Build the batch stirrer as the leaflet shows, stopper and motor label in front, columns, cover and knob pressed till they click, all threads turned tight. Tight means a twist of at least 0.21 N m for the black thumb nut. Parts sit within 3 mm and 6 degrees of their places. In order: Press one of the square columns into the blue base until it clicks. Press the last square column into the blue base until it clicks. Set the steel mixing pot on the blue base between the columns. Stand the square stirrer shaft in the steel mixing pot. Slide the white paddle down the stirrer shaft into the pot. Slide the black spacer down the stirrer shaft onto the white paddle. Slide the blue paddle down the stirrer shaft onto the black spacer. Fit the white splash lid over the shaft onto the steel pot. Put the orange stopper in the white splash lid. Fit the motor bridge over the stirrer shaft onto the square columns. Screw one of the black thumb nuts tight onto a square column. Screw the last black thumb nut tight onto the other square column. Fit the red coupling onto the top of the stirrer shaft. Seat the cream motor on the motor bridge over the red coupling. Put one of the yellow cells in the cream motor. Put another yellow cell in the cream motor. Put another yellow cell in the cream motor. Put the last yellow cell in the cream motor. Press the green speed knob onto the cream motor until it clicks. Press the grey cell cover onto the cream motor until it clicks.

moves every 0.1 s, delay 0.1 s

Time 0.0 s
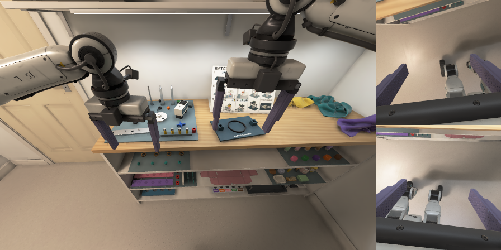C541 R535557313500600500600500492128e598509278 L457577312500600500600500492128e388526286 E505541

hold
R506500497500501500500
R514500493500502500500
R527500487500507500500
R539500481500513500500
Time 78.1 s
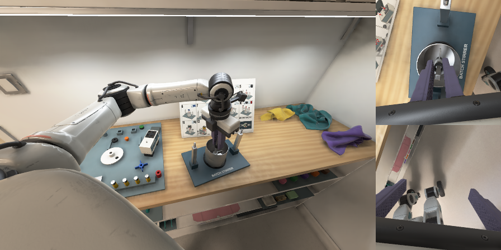C540 R597557250500600500553500415128e622517184 L529600335514598510558500418018e446544332 E533540

L500520500
L499513500
L500506500
hold
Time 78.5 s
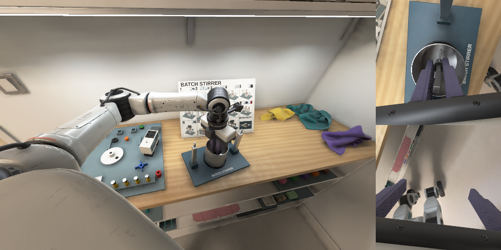C540 R597557250500600500553500415128e622517184 L529608335515598510558500418018e445548332 E533540

hold
L500501500500500501525
hold
hold
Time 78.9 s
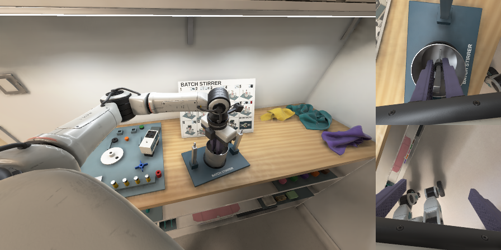C540 R597557250500600500553500415128e622517184 L530608335514598510558500418018e445548332 E533540

hold
hold
hold
L500499500
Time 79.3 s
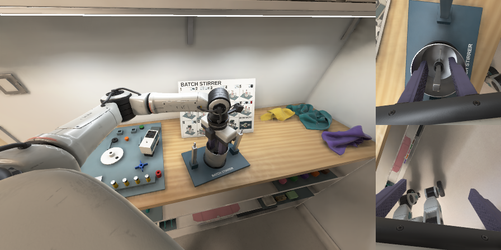C540 R597557250500600500553500415128e622517184 L529608335514599510558500418043e445548332 E533540

hold
L499494500
L498484499
L498474498
L497468498
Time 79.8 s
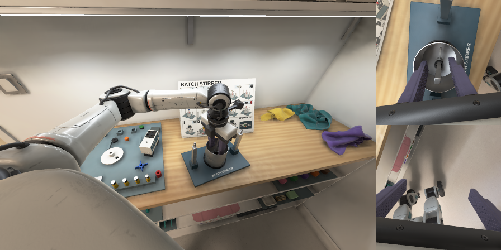C540 R597557250500600500553500415128e622517184 L529603334514598510558500418043e445547332 E533540

L491468497
L481470495
L467474490
L455477483
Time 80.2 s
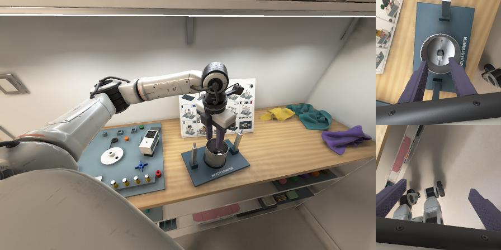C540 R596557250500600500553500415128e621517184 L522589332514598510558500418043e442541332 E533540

L447485480499499500500e451491492
L443496480499498501500
L441508483497491503500
L440520489495480505500
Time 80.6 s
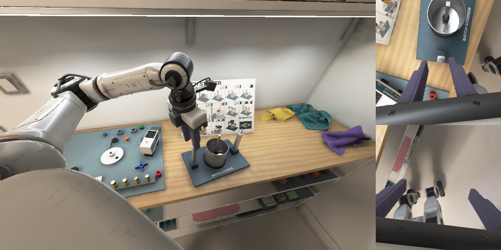C540 R597557250500600500553500415128e622517184 L499585324514598511560500420043e421537329 E533540

L441527495493472506500
L443530500492469506500
L444532503493473505500
L446533504494480504500
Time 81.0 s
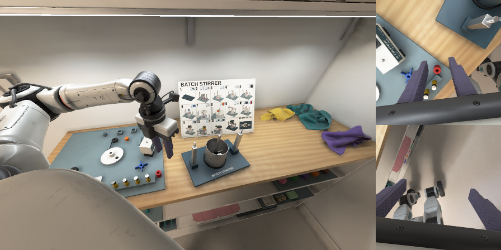C540 R597557250500600500553500415128e622517184 L473597323503600504587499452043e399539318 E533540

L451532504497488502500
L457530504
L466524502
L476517501
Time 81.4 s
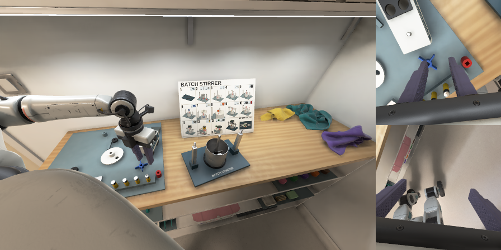C540 R597557250500600500553500415128e622517184 L452610324501600500594499465043e382536301 E533540

L486511501
hold
hold
hold
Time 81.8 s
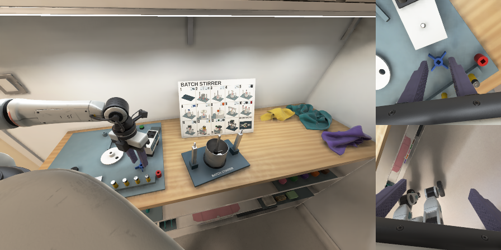C540 R597557250500600500553500415128e622517184 L447614324500600501594500465043e379533295 E533540

hold
L500506500499500500500
L500513499499499500500
L500516499
L499514500500499501500
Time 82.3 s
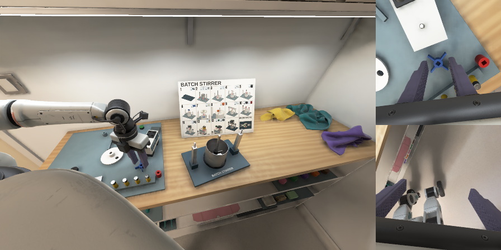C540 R597557250500600500553500415128e622517184 L447617324500600500594500466043e379534296 E533540

L499508500
L500502500500500500500
hold
L500500500
L500500500500500500460
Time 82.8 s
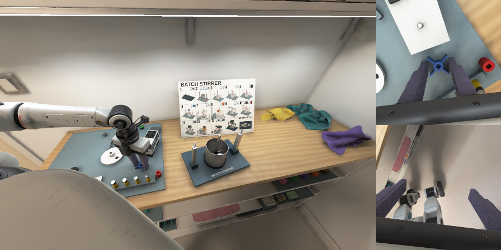C540 R597557250500600500553500415128e622517184 L447621324500600500594500466043e380535297 E533540

L500500500500500500460
L500500500500500500460
L500500500500500500460
L500500500500500500490
L500500500500500500490
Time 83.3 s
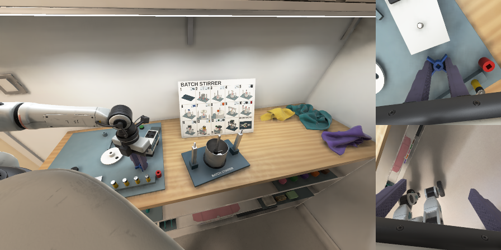C540 R597557250500600500553500415128e622517184 L447621324500600500594500466028e380535297 E533540

L501499500500500500490
L502491500
L506481500
L518472501
L532467502
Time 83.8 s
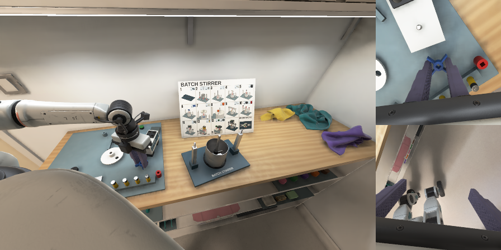C540 R597557250500600500553500415128e622517184 L449615324500600500594500466028e380534298 E533540

L542467505500501500500
L549468509e542510543
L552469512499502500500e548505543
L552469515500502500500
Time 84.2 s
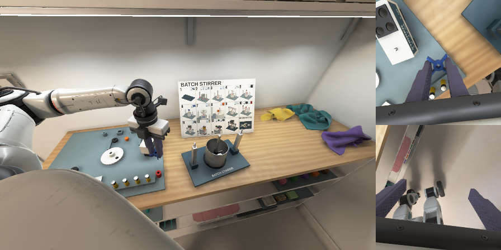C540 R597557250500600500553500415128e622517184 L469600327500600500594500465028e393539312 E533540

L551470517500502500500
L551472518
L553474517501502499500e553489521
Re500500499 L555476515501502499500e553480516
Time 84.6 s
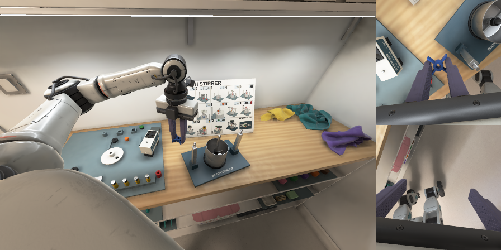C540 R597557250500600500553500415128e622517184 L492587335499600498593500462027e417539327 E533540

L557480511501502499500e553473510
L557484507501502499500e554476505
L553489503501502499500
L547495499
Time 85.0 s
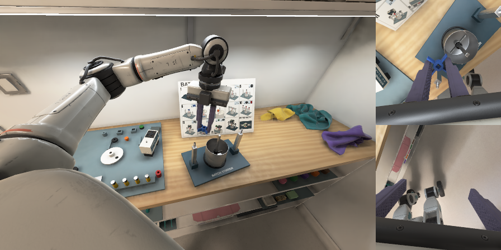C540 R596557250500600500553500415128e621517184 L517578339499600499591501460027e442529332 E533540

L534503497
L521507497
L509506499
hold
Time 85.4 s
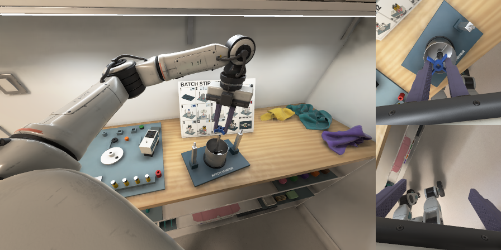C540 R596557250500600500553500415128e621517184 L530579338500600499591500459027e457527331 E533540

hold
hold
hold
L499501498
L498501495
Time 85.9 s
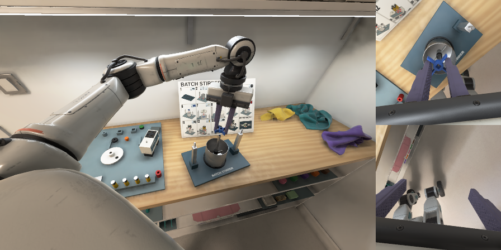C540 R596557250500600500553500415128e621517184 L530580338500600500591500459027e457528331 E533540

L498501494
L499501495
L499502495
L498502495
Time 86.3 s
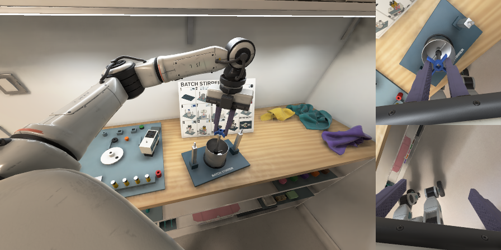C540 R597557250500600500553500415128e622517184 L529580335500600500591500459027e456528332 E533540

L498503497
L500504499
L500505500500500501500
L500506500
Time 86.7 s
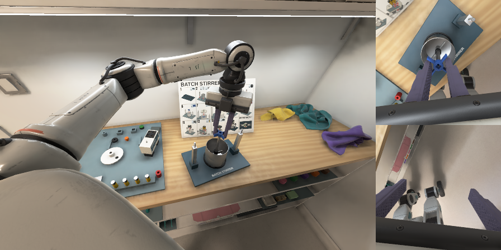C540 R597557250500600500553500415128e622517184 L529582334500600499591500459027e455529332 E533540

L500505500
hold
hold
L500509500
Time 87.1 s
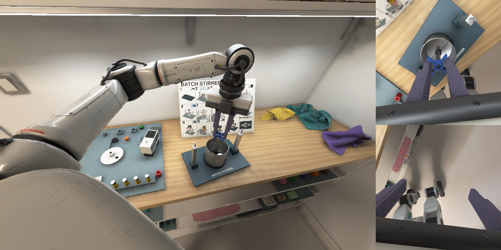C540 R597557250500600500553500415128e622517184 L529583334499600500591501459027e456529332 E533540

L500520500
L500531500
L500537500500500499500
L500533500
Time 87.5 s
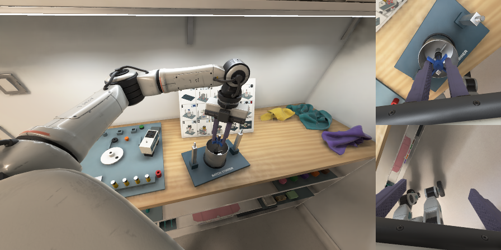C540 R597557250500600500553500415128e622517184 L529594334499600499591501459027e455533332 E533540

L500523500
L500515500
L500510500
L500506500
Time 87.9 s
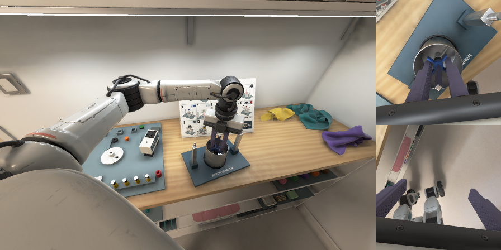C540 R597557250500600500553500415128e621517184 L529603334500600499591500459027e454539332 E533540

hold
hold
L500500500500500500515
hold
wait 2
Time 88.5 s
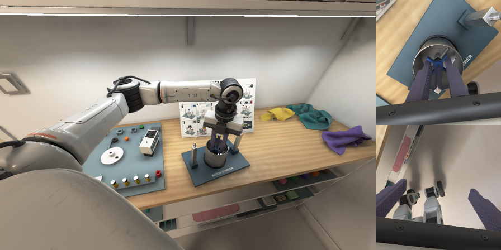C540 R597557250500600500553500415128e622517184 L529604334500600500591500459027e454540332 E533540

hold
hold
L500494500
L500483500
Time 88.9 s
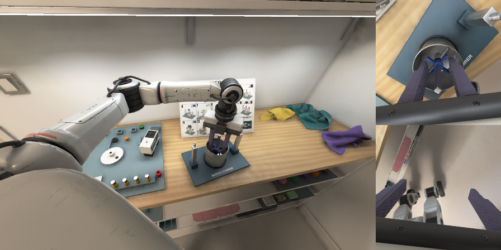C540 R597557250500600500553500415128e622517184 L529604334500600500591500459042e454540332 E533540

L499475498
L497472494
L489473484500495500500
L478477469500488500500
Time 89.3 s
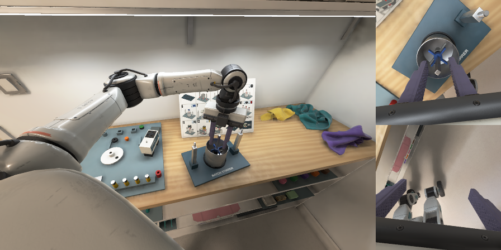C540 R596557250500600500553500415128e621517184 L528593332500600500592500460042e453535332 E533540

L465484462500482500500e471491501
L454490462499476500500e459494500
Re500501500 L444496471499472501500e450498497
L437503484499471501500e439502491
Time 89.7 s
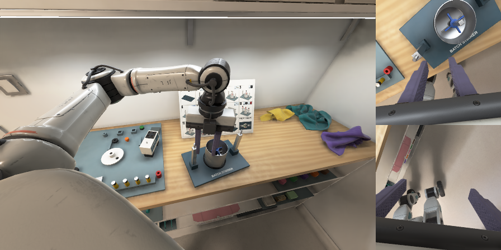C540 R597558250500600500553500415128e622517184 L511588316501600501599499490042e440533333 E533540

L434506496499471501500e432505484
L433508505499471501500e428503474
L433511511499472501500
L435510514499474501500
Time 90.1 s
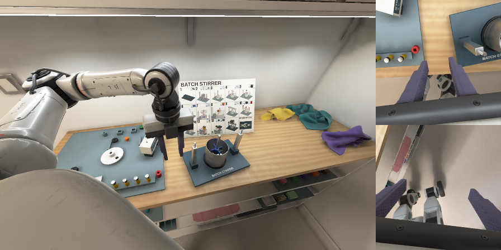C540 R597556250500600500553500415128e622516184 L482589316501600501594499534042e411531325 E533540

L435511517499480501500
L435513518499489501500
L436515519
L438517520
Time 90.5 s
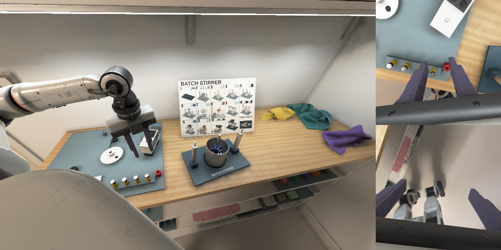C540 R597556250500600500553500415128e622517185 L453594323501600500583499556042e384535303 E533540

L438519520
L439521521
L443522520
L448522519
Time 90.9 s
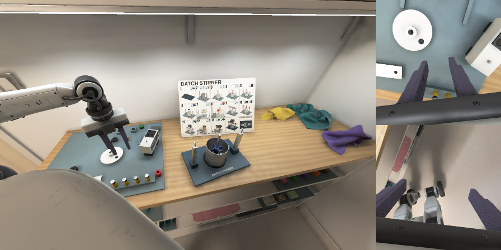C540 R597556250500600500553500415128e622517185 L426603332501600499583500555042e372533282 E533540

L458519516
L471514511
L483509507
hold
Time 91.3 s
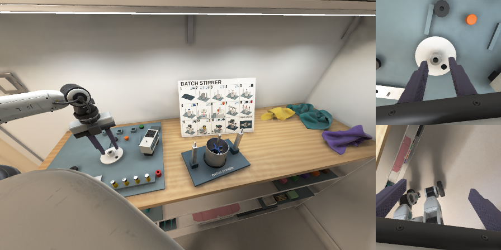C540 R597556250500600500553500415128e622517184 L410610338501600499583500555042e370531275 E533540

hold
hold
L500500500
L500501500500499500497
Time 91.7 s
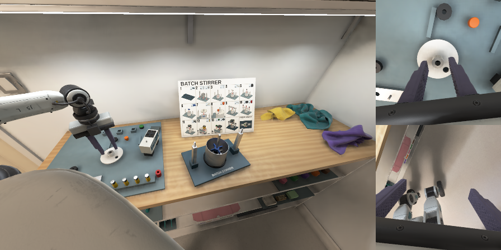C540 R597556250500600500553500415128e621516185 L409610338500600500583500555042e370531275 E533540

L500506499
L500512498500499500500
L500515499501499500500
L500514499
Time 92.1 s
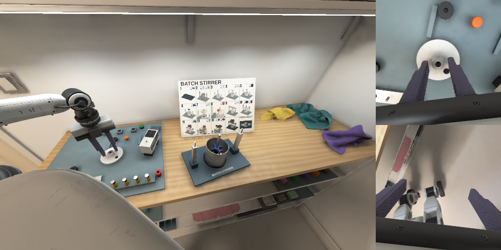C540 R597556250500600500553500415128e621516185 L409614338500600500582500557039e370531275 E533540

L500508500
hold
hold
hold
L500500500500500500461
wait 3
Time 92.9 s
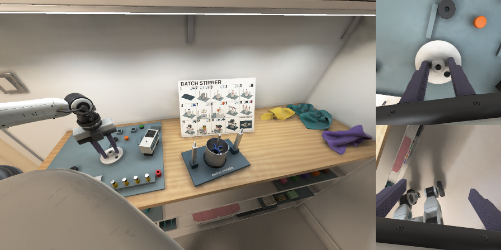C540 R597556250500600500553500415128e621516185 L409617338500600501582499557039e370531276 E533540

hold
hold
hold
hold
L501494500
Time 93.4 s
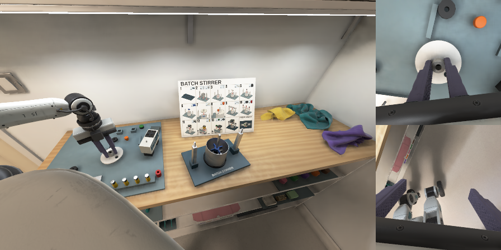C540 R597556250500600500553500415128e621516185 L409617338500600501582499557025e370531276 E533540

L503484500
L513474499
L528465499
L541462499499501500500
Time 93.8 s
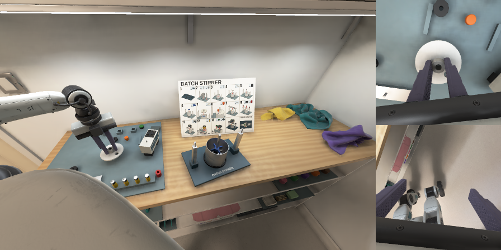C540 R597556250500600500553500415128e622516185 L413608338500600501582499557025e370531275 E533540

L549462498499504500500
L553464498500508500500
L555467499500513500500
L557470498499517500500
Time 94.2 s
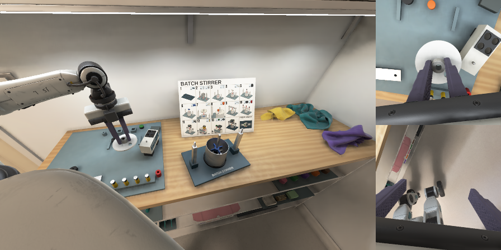C540 R597556250500600500553500415128e621516185 L435592337500600501587500549025e375532288 E533540

L559473498499518500500
Re500500499 L560476499500517499500e541500548
L561479499500517499500e546496544
L562481499500518499500e551495540
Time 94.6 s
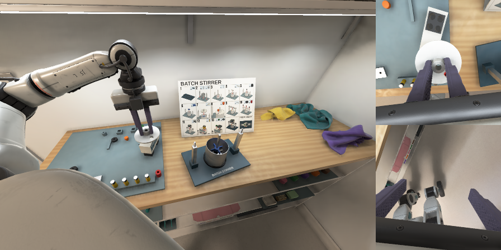C540 R597556250500600500553500415128e621516184 L462580336500600500597500524025e391534311 E533540

L563485498500518499500e555494535
L563488498501518499500e554486527
L564490498501517499500e554477520
L564492498500514499500e556479515
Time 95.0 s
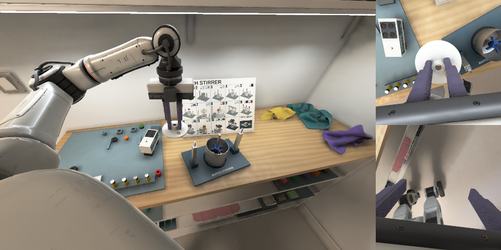C540 R597555250500600500553500415128e621516184 L489573336500600500600500496025e415530327 E533540

L565496498500510499500
L561501498501505499500
L555506498
L544509499
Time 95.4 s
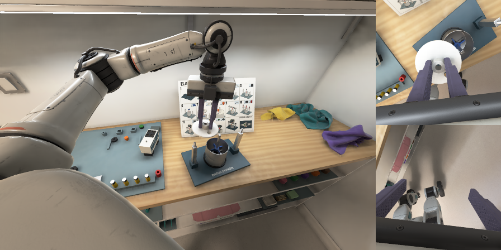C540 R596556250500600500553500415128e621516184 L517572334500600500599500484025e442524332 E533540

L530511500
L517509500
L506504501500500499500
hold
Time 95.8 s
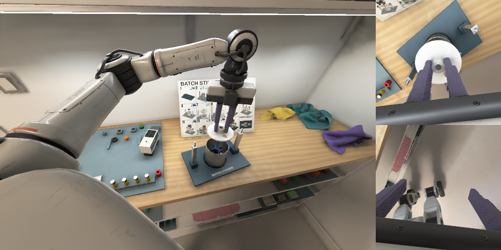C540 R596556250500600500553500415128e621516184 L529576334500600501599500484025e455524331 E533540

hold
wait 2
L500500499
L500502499
L500504499
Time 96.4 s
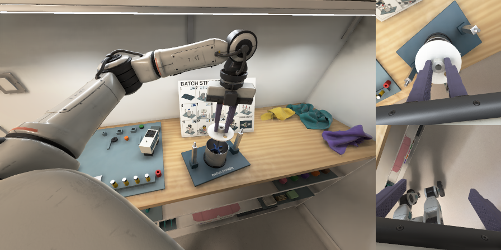C540 R597556250500600500553500415128e621516184 L529576334501600500599499484025e455525331 E533540

L500505500
L500505500
L500505500
L500505500
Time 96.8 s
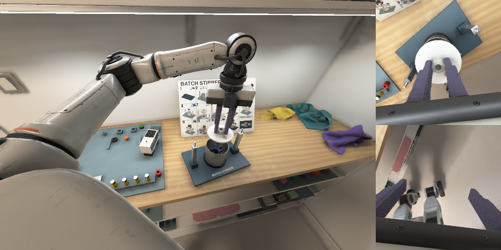C540 R597556250500600500553500415128e621516184 L529578334501600500599499484025e455526331 E533540

L500504500
hold
hold
hold
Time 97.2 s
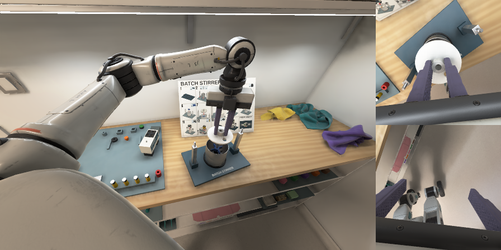C540 R597556250500600500553500415128e621516184 L529580334501600500599499484025e455526332 E533540

L499507500
L499515500
L500523500
L500527500
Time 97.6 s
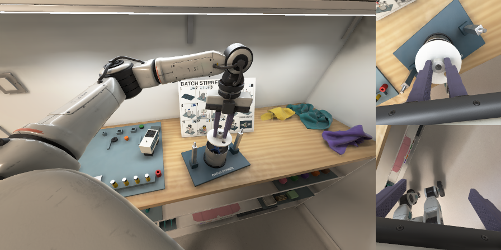C540 R597556250500600500553500415128e621516184 L529584334501600501599499484025e454528332 E533540

L500523500
L500516500
L500511500e499501501
L500508500
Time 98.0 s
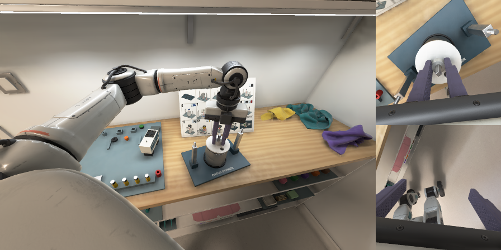C540 R596556250500600500553500415128e621517184 L529594334501600500599499484025e454533332 E533540

L500505500
hold
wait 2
L500500500
hold
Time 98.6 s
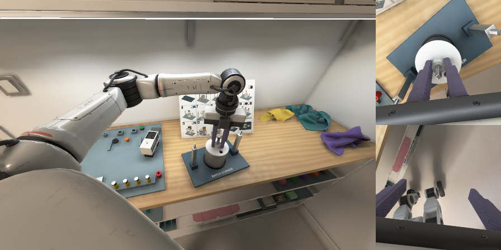C540 R597558250500600500553500415128e622517184 L529597334501600500599499484025e453535332 E533540

hold
hold
L500500500500500500515
hold
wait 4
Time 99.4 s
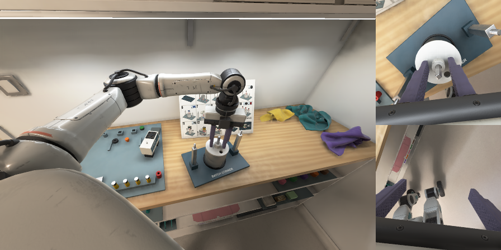C540 R597558250500600500553500415128e622517184 L529597334501600500599499484040e453535332 E533540

L501500504
L502499515
L504497526
L506495534
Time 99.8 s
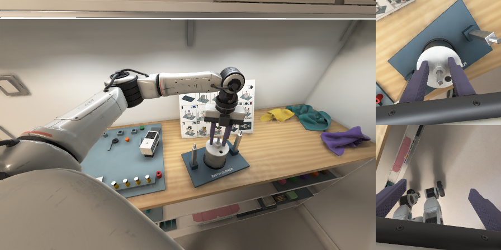C540 R597558250500600500553500415128e622517184 L529597339500600500599500484040e454535332 E533540

L503495536
L494496532
L480498526501498500500
L462499520502495499500
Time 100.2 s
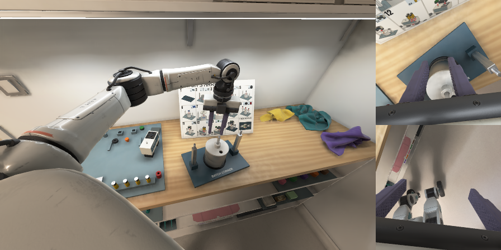C540 R596558250500600500553500415128e621517184 L528595353500600500599500484040e457534332 E533540

L447499516503491499500
L439499512505485500500
L437500509506480501500
L436500508506479501500
